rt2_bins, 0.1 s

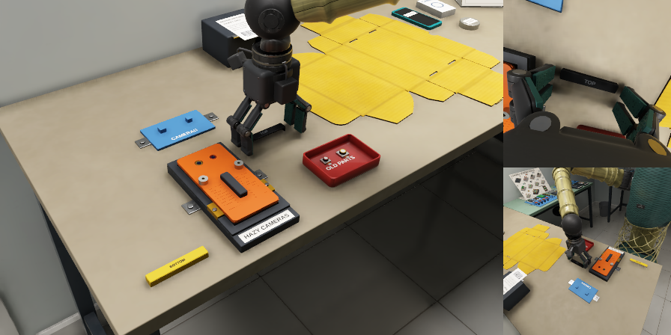R 815 -47 13, 0 0 -100, 12 -99 0, 105. Base. Camera 205 328 536, 67 -37 -64, -48 -88 1

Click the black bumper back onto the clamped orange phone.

0 128 128 128 128 128 128 76 128 128 128
